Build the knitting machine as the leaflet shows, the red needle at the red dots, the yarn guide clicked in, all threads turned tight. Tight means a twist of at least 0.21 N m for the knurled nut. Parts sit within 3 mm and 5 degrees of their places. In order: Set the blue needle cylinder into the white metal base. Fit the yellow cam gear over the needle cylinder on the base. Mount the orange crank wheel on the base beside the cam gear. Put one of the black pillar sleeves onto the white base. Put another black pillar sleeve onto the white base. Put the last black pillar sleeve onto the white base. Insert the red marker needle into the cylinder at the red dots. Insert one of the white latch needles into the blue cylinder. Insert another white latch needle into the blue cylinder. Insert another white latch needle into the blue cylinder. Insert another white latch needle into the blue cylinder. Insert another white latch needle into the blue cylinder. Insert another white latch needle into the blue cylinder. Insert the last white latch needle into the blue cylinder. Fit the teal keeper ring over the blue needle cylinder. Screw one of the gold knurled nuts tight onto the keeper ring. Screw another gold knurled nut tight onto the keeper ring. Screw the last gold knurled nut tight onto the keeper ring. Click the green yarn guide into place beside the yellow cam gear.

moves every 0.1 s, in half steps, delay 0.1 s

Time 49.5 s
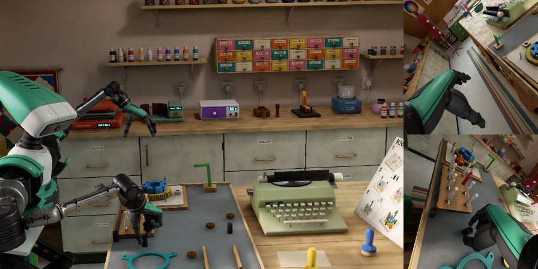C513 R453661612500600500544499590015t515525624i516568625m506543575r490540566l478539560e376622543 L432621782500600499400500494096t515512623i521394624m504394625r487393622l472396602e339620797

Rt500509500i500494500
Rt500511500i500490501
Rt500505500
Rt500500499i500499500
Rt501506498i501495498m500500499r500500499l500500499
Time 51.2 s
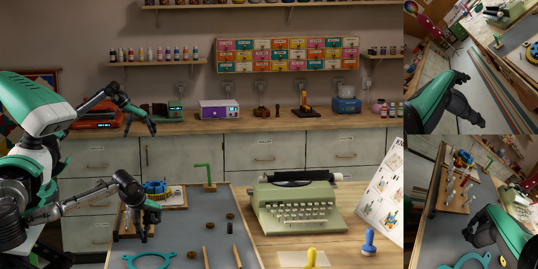C513 R453656612501600501544499590003t515534624i516560625m506544566r490541558l478541552e376621543 L432621782500600499400500494096t515512623i521394624m504394625r487393622l472396602e339620797

R503396522500502500500e538476510
R506408546m500501499r500502499
R511442575500504500500
R514478601500508500500
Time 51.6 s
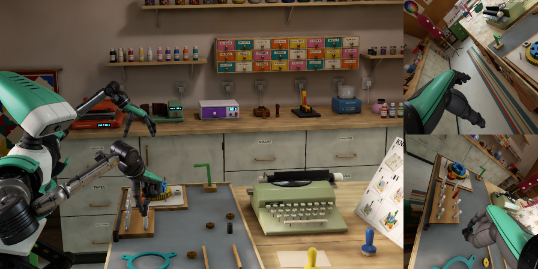C513 R454635617501600500545499589003t515534624i516560625m506544563r490542556l478542551e384617545 L432621782500600499400500494096t515512623i521394624m504394625r487393622l472396602e339620797

R515500613500508500500
R515508613500506500500e570480545
R515512613500506500500e570478553
R515510613502508498500e567480559
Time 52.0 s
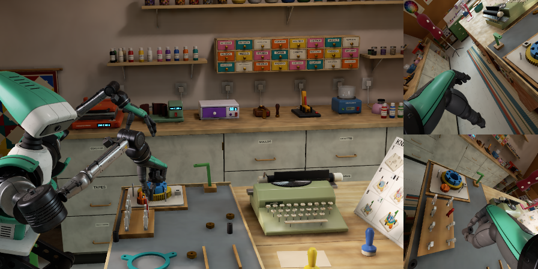C513 R457633640500600500549500587004t515534624i516560625m507545563r490543555l478542551e399613554 L432621782500600499400500494096t515512623i521394624m504394625r487393622l472396602e339620797

R515512613502508498500e565484565
R517512613502508498500e563484573
R517512615502506498500e558480581
R515512613500506498500e552478586
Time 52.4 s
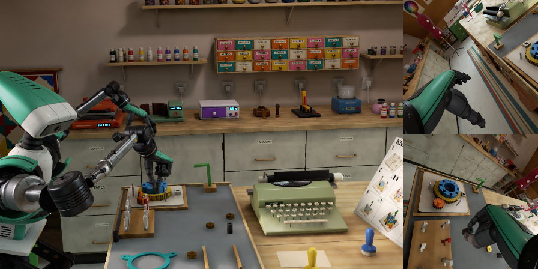C513 R460636665500600501554499584004t515534624i516560625m507545563r490543555l478542551e414608569 L432621782500600499400500494096t515512623i521394624m504394625r487393622l472396602e339620797

R515512611500508498500
R515512605502508498500
R513520579
R508522546
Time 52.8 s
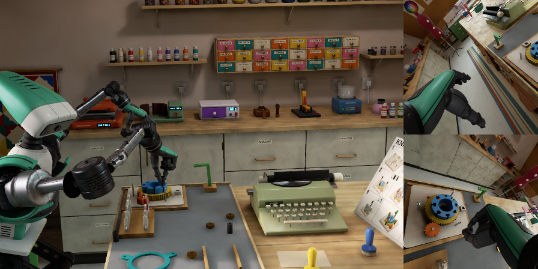C513 R463638689500600501558500581004t515534624i516560625m507545563r490543555l478542551e424605588 L432621782500600499400500494096t515512623i521394624m504394625r487393622l472396602e339620797

R503516518502502500500
hold
R500500500
R500500500500500498500
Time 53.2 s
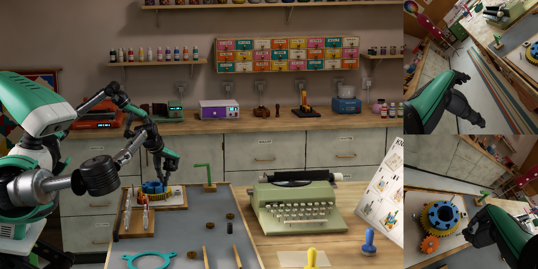C513 R464642695500600501559499581004t515534624i516560625m507545563r490543555l478542551e426606594 L432621782500600499400500494096t515512623i521394624m504394625r487393622l472396602e339620797

hold
hold
hold
R498502498500500498500
R498506500502500494500
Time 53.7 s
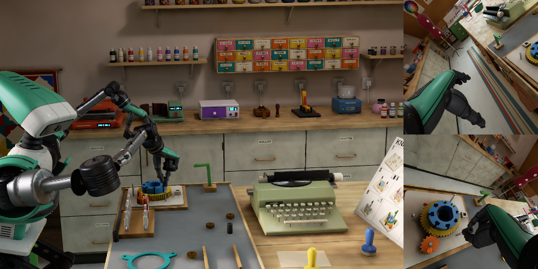C513 R464642695501600501559499581004t515534624i516560625m507545563r490543555l478542551e426606594 L432621782500600499400500494096t515512623i521394624m504394625r487393622l472396602e339620797

R498508500
R498510498
R500512498
R500512500
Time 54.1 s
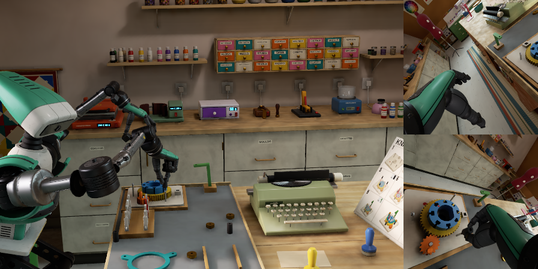C513 R464643695503600502559496581004t515534624i516560625m507545563r490543555l478542551e426607592 L432621782500600499400500494096t515512623i521394624m504394625r487393622l472396602e339620797

R500510500
R500510500e500496502
R500510500
R498510500
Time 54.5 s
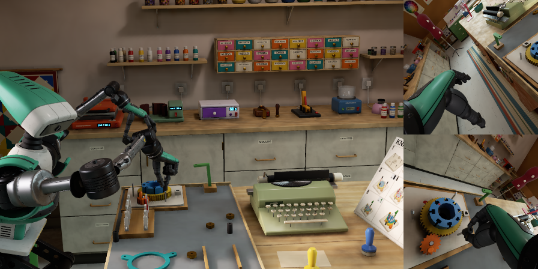C513 R464646695503600502559496581004t515534624i516560625m507545563r490543555l478542551e426607592 L432621782500600499400500494096t515512623i521394624m504394625r487393622l472396602e339620797

R498510500
R500510500
R500510500
R500510500
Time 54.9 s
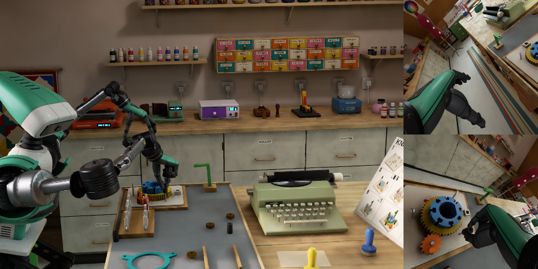C513 R464648695503600502559496581004t515534624i516560625m507545563r490543555l478542551e426608592 L432621782500600499400500494096t515512623i521394624m504394625r487393622l472396602e339620797

R500510500
R500510500
R498510500
R498510500
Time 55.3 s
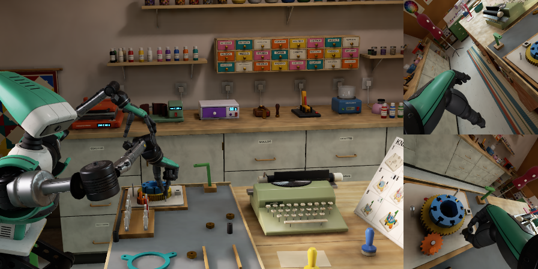C513 R464650695503600502559496581004t515534624i516560625m507545563r490543555l478542551e426609592 L432621782500600499400500494096t515512623i521394624m504394625r487393622l472396602e339620797

R500512500
R500512500
R500510500
R500510500
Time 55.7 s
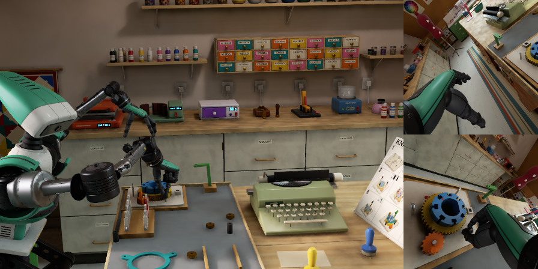C513 R464653695503600502559496581004t515534624i516560625m507545563r490543555l478542551e426610592 L432621782500600499400500494096t515512623i521394624m504394625r487393622l472396602e339620797

R500510500
R500510500
R500510500
R500510500
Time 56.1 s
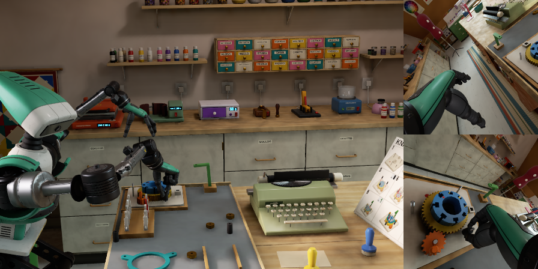C513 R464655695503600502559496581004t515534624i516560625m507545563r490543555l478542551e427611592 L432621782500600499400500494096t515512623i521394624m504394625r487393622l472396602e339620797

hold
R498502498
hold
R500502500
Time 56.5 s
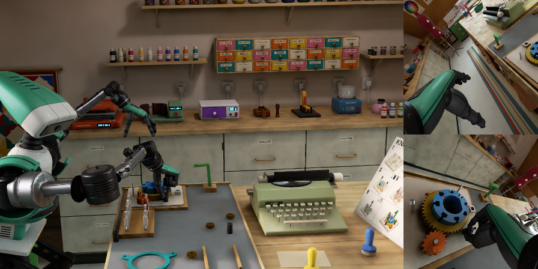C513 R464657695503600502559496581003t515534624i516560625m507545563r490543555l478542551e427612592 L432621782500600499400500494096t515512623i521394624m504394625r487393622l472396602e339620797

Rt502511497i501490497
Rt501504499i501497499
R500500500t500499500i500501500
Rt500499500i500501500
Rt500498500i500501500
Rt500498500i500502500
R498496500t500494500i500505500m500500502r500499501l500499501
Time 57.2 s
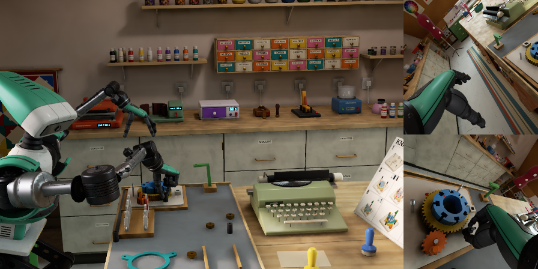C513 R464657695503600502559496581007t515532624i516563625m507545563r490543555l478542551e427612592 L432621782500600499400500494096t515512623i521394624m504394625r487393622l472396602e339620797

R498478500t500494500r500499502
R502458498m500498507r500499505l501498505
R511452486500502500500m500498508r500499504l501499504e494476496
R523456471m500499507r500498506
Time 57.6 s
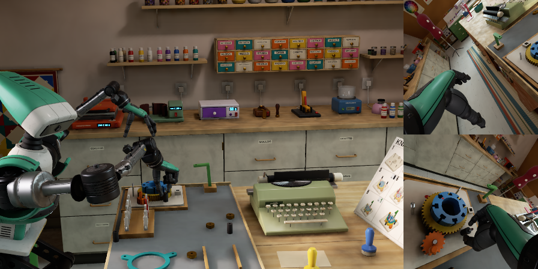C513 R464652695503600502559496581014t515526624i516567625m507544566r490542558l478540553e426610592 L432621782500600499400500494096t515512623i521394624m504394625r487393622l472396602e339620797

R546476446498504500500i499501500m500501504r500499505l501499503
R567496425498506502500m500500502r500499504
R576508413500508502500m500501502l500499502
R576510411500508502500r500500501l500500502e486514463
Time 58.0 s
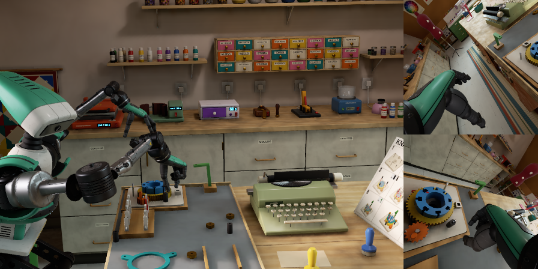C513 R473647684503600501562497579015t515526624i515569625m507543573r490540565l479539558e424609587 L432621782500600499400500494096t515512623i521394624m504394625r487393622l472396602e339620797

R576508413500506500500e487510471
R576506413500506500500
R574508413500508500500
R576510413498508502500
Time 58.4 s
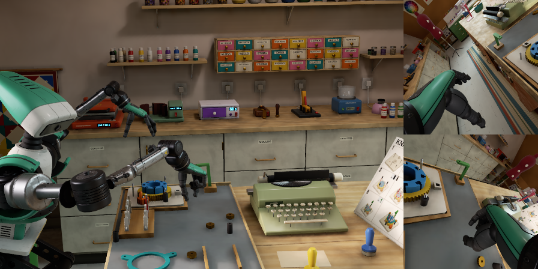C513 R490649665502600501566498575016t515526624i515569625m507544574r490540566l479539559e422613580 L432621782500600499400500494096t515512623i521394624m504394625r487393622l472396602e339620797

R576510413498506502500
R576508415500506500500
R574506415500508500500e505504512
R570508419498508500500e511500523
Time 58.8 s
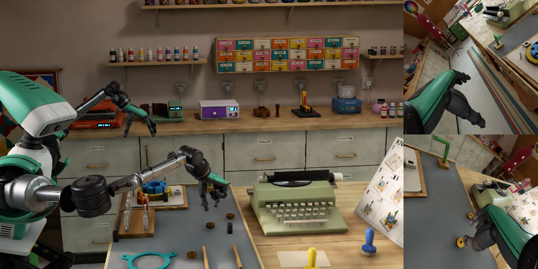C513 R504651648501600501569499572016t515526624i515569625m507544574r490540566l479539559e422616580 L432621782500600499400500494096t515512623i521394624m504394625r487393622l472396602e339620797

R553512440
R534520463
R515514485500502498500
hold
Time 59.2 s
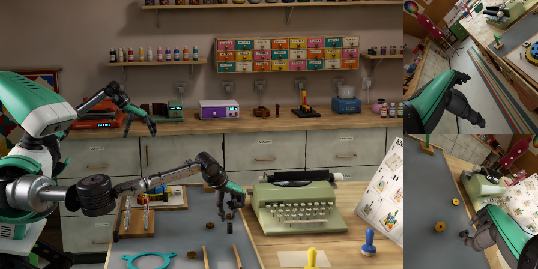C513 R517654633500600500572500570016t515526624i515569625m507544574r490540566l479539559e425617585 L432621782500600499400500494096t515512623i521394624m504394625r487393622l472396602e339620797

hold
R500510500
R500522500
R500528500
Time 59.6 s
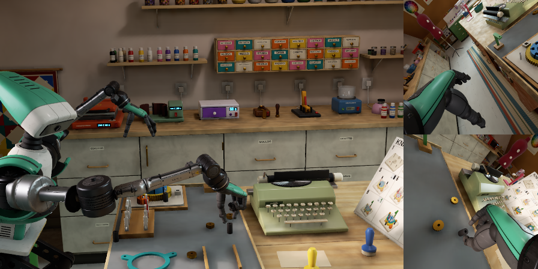C513 R518656632501600500572499569016t515526624i515569625m507544574r490540566l479539559e425618585 L432621782500600499400500494096t515512623i521394624m504394625r487393622l472396602e339620797

R500524500
R500516500
hold
hold
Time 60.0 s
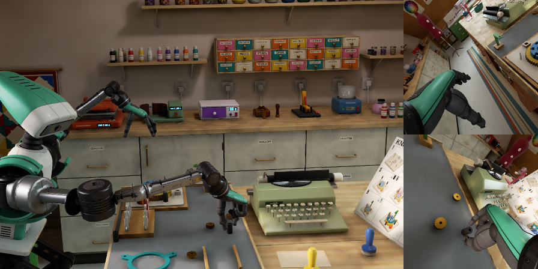C513 R518661632501600500572499569016t515526624i515569625m507544574r490540566l479539559e424620584 L432621782500600499400500494096t515512623i521394624m504394625r487393622l472396602e339620797

Rt500502500i500497500
Rt500508500i500492500
Rt500507500i501492500
Rt501505499i501495499m500500499
Rt501509497i501491497m500500497r500500497l500501498
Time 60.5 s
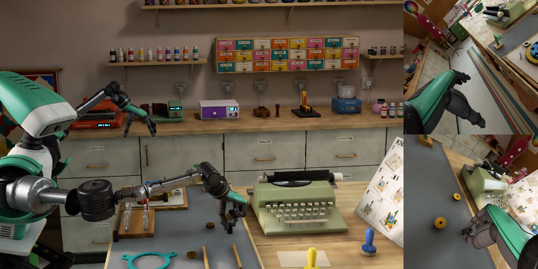C513 R519661632501600500572499569009t515530624i515564626m507544575r490540566l479539559e424620584 L432621782500600499400500494096t515512623i521394624m504394625r487393622l472396602e339620797

Rt501514496i502487496l501500497
Ri502488496m500500497r500500497l501500497
Rm500500497r500500497l501501498
Ri502488496m500500497r500500497l501500498
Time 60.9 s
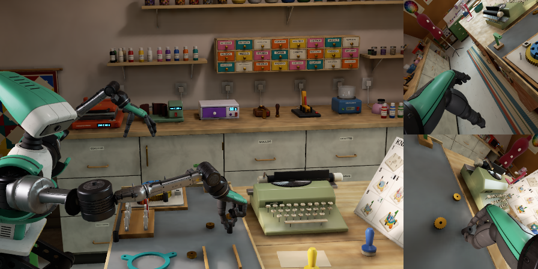C513 R519661632501600500572499569004t515533624i516561625m507544572r490540563l479539557e424620584 L432621782500600499400500494096t515512623i521394624m504394625r487393622l472396602e339620797

Rm500500497r500500497l500500498
Rm500500497r500500497l500500498
R498496500
R498478500m500500497r500501498l500501498
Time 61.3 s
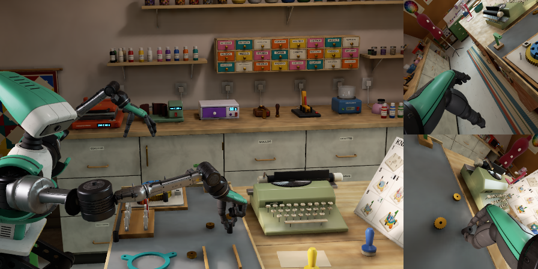C513 R519661632501600500572499569004t515533624i516561625m507544568r490540559l479540554e424620584 L432621782500600499400500494096t515512623i521394624m504394625r487393622l472396602e339620797

R494460506
R467458531500494500500m500500497
R437468555500488502500m500501498r499501499l500501499e483480471
R421476571500486500500
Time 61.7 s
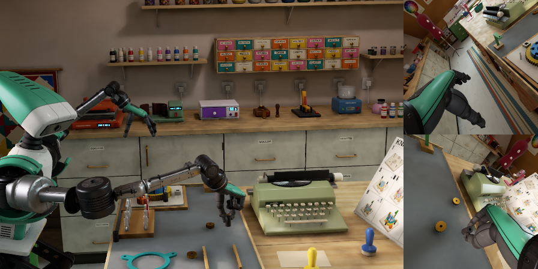C513 R516655635501600500571499570004t515534624i516561625m507544564r491541557l479541552e424618583 L432621782500600499400500494096t515512623i521394624m504394625r487393622l472396602e339620797

R415482576500486500500
R412484578500484502500r500502499
R412484578500484502500
R412486578500484502500
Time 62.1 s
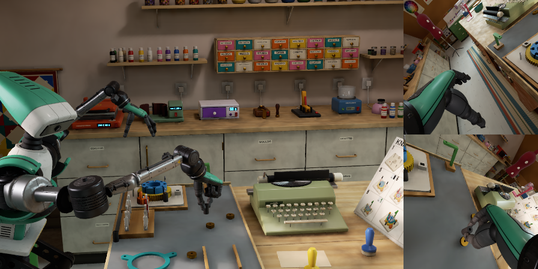C513 R498650651501600500563499577004t515534624i516561625m507545563r490542556l478541551e421615577 L432621782500600499400500494096t515512623i521394624m504394625r487393622l472396602e339620797

R414486578500484500500e500484504
R414484578502486500500
R414484578502486502500
R414484578500484502500
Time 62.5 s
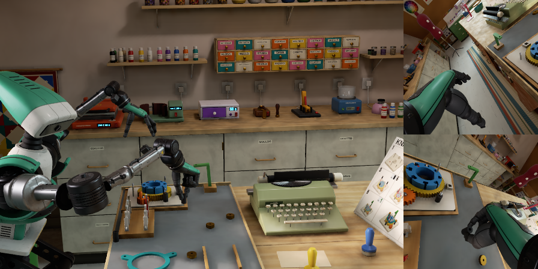C513 R479647668502600500554499584004t515534624i516561625m507545563r490543556l478541551e421612578 L432621782500600499400500494096t515512623i521394624m504394625r487393622l472396602e339620797

R417484576500484502500
R415486576500484500500e513480533
R414484578502484500500e512474539
R414484578502486500500
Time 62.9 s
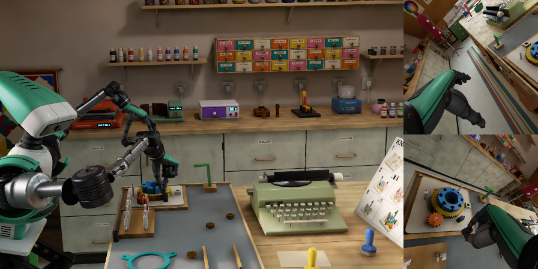C513 R461644685501600501544499590004t515534624i516561625m507545563r490543556l478541551e423609584 L432621782500600499400500494096t515512623i521394624m504394625r487393622l472396602e339620797

R415484576500486500500
R417486576500484500500
R421488573500486500500
R439498555502490502500
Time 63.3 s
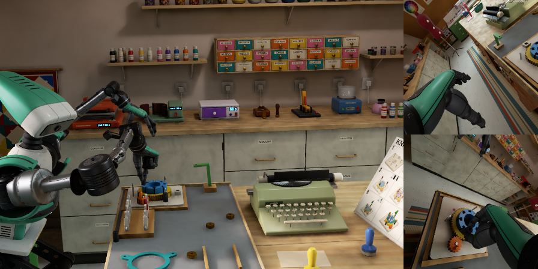C513 R442641702501600501533499594004t515534624i516561625m507545563r490543556l478541551e426605595 L432621782500600499400500494096t515512623i521394624m504394625r487393622l472396602e339620797

R462508534502494502500
R483510513e502498510
R494504502500498500500e498492500
Re498494498
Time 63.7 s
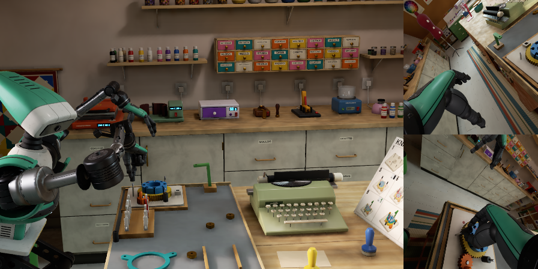C513 R433641710500600501529499596004t515534624i516561625m507545563r490543556l478541551e427604602 L432621782500600499400500494096t515512623i521394624m504394625r487393622l472396602e339620797

hold
R502500500
R502502500504500500500
R500506498
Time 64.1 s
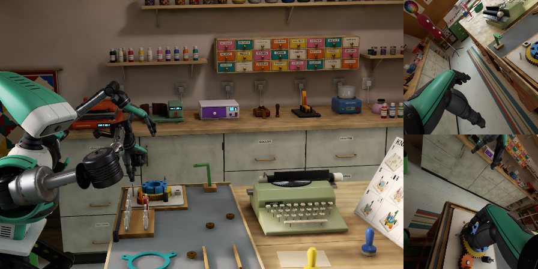C513 R433641710500600501528499596004t515534624i516561625m507545563r490543556l478541551e427603602 L432621782500600499400500494096t515512623i521394624m504394625r487393622l472396602e339620797

R498508498
R498510500502500500500
R498512500
R500512498
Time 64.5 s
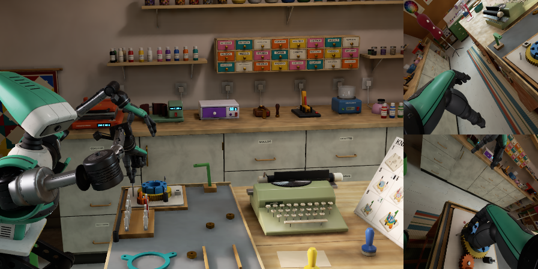C513 R433643710500600503528497596004t515534624i516561625m507545563r490543556l478541551e427604601 L432621782500600499400500494096t515512623i521394624m504394625r487393622l472396602e339620797

R500510498
R500510500
R500510500
R500510500
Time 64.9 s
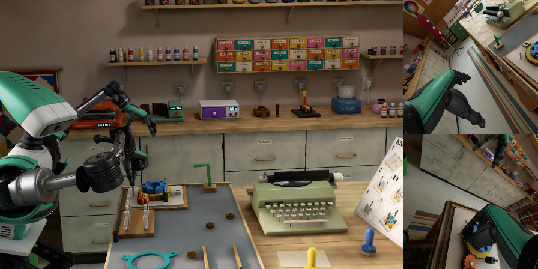C513 R433646710500600504528496596004t515534624i516561625m507545563r490543556l478541551e428606600 L432621782500600499400500494096t515512623i521394624m504394625r487393622l472396602e339620797

R500510500
R498510500
R498510500
R500510500
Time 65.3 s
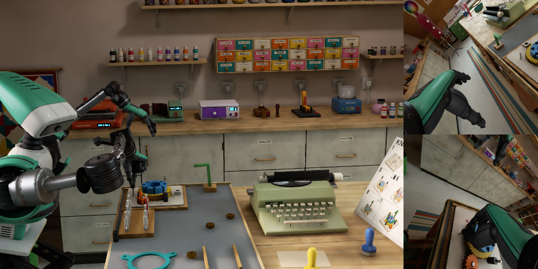C513 R433648710500600504528496596004t515534624i516561625m507545563r490543556l478541551e428607600 L432621782500600499400500494096t515512623i521394624m504394625r487393622l472396602e339620797

R500510500
R500510500
R500510500
R500510500
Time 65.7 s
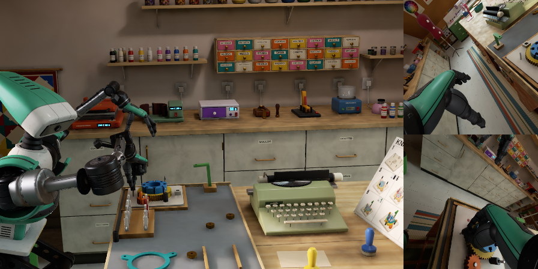C513 R433650710500600504528496596004t515534624i516561625m507545563r490543556l478541551e428608600 L432621782500600499400500494096t515512623i521394624m504394625r487393622l472396602e339620797

R500510500
R500510498
R500512498
R500512500
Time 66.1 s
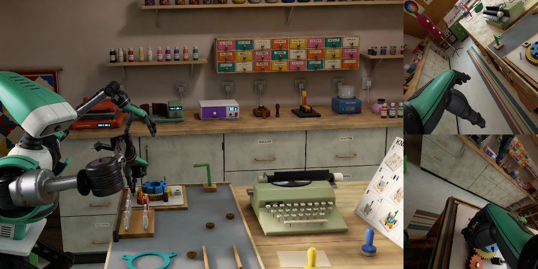C513 R433652710500600504528496596004t515534624i516561625m507545563r490543556l478541551e428609600 L432621782500600499400500494096t515512623i521394624m504394625r487393622l472396602e339620797

R498510500
R498510500
R500510500
R500510500
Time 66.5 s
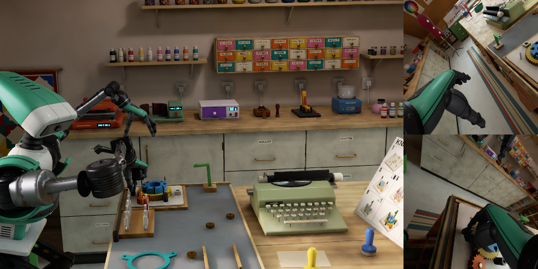C513 R433655710500600504528496596004t515534624i516561625m507545563r490543556l478541551e428610600 L432621782500600499400500494096t515512623i521394624m504394625r487393622l472396602e339620797

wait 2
Rt500509497i501491497
R500500500t500503499i500497499
Rt500499500i500501500
Rt500499500i500501500
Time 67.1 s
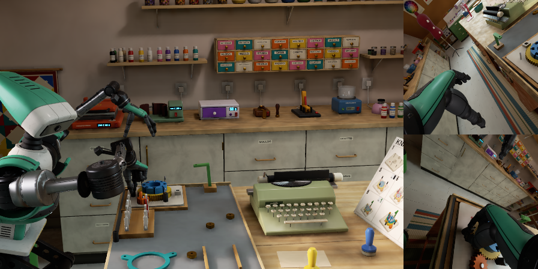C513 R433656710500600504528496596006t515533624i515562625m507545563r490543556l478541551e429611600 L432621782500600499400500494096t515512623i521394624m504394625r487393622l472396602e339620797

Rt500498500i500501500
Rt500498500i500502500
Rt500495500i500504500m500500502r500499501l500499501
R500494500t500495500i500504500m500501504r500500503l500499504
R498476500i500503500m499499505r500499504l500499503
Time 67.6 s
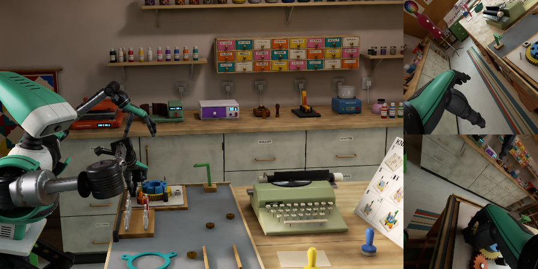C513 R433656710500600504528496596009t515530624i515564625m507545563r490543556l478541551e429611600 L432621782500600499400500494096t515512623i521394624m504394625r487393622l472396602e339620797

R498454498m499499505r500497504l501499506
R498436492500506500500i500501500m500500504r500498505e492466498
R501432480500516500500m500500502r500500504l501499504e487456487
R498454448498540500500m500500502r500501503
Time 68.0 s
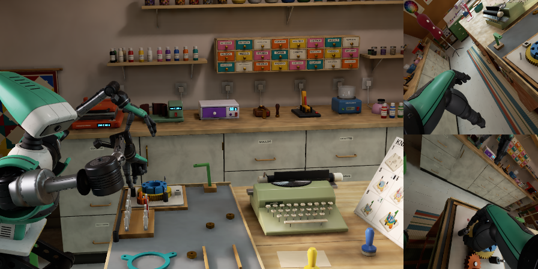C513 R433648709500600504530496595015t515526624i516568625m506545570r490540562l479539558e428607600 L432621782500600499400500494096t515512623i521394624m504394625r487393622l472396602e339620797

R496480418498564500500m500500502r500500502
R496492404498578500500m500500502
R496494402498580500500m500500502r500499501
R496494402498580500500r500500501e466464458
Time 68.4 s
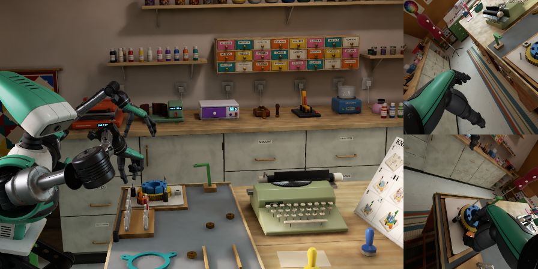C513 R432641694501600503566497575015t515526624i516568625m506545572r490540565l479539559e422598589 L432621782500600499400500494096t515512623i521394624m504394625r487393622l472396602e339620797

R496494402498580500500m500499501e468468465
R496494402498580502500m500499501e467468471
R494496402498580502500e473476477
R494494402498580502500e477484479
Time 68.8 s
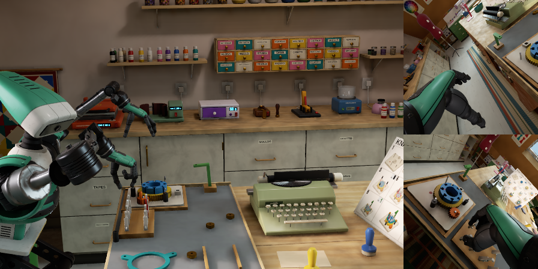C513 R432640673502600502596498526015t515526624i516568625m506544574r490540566l479539560e415592580 L432621782500600499400500494096t515512623i521394624m504394625r487393622l472396602e339620797

R496494402498580502500e477486479
R496494402496580502500e467472479
R494494402496580502500e455458478
R494494402498580502500e453466476
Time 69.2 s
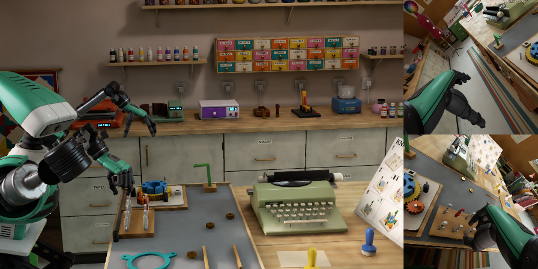C513 R431639652501600502595500468015t515526624i516568625m506543574r490540566l479539560e409588574 L432621782500600499400500494096t515512623i521394624m504394625r487393622l472396602e339620797

R496496404500580502500e465488472
R496508414500578502500e473492481
R497520426498574502500e480492489
R499542442498550502500e491508486
